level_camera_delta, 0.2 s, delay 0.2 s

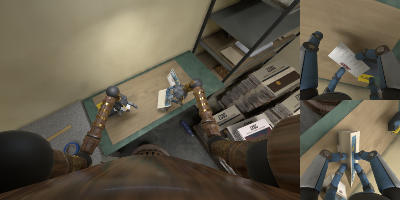R 168 973 496, -52 85 7, -51 -37 78, 36, tips 0 -28 178, 28 2 178, 3 28 178, -27 -1 178. L -229 972 403, 0 100 5, 1 5 -100, 52, tips 0 36 166, 116 0 177, 0 -36 166, -117 0 177. Camera 1099, 0 90 43, 100 0 0

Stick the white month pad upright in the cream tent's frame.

R532510496504500531497t500500500i498498499m497497499r501501500 L612486530506559497485t500494497i501500500m500508496r500500500
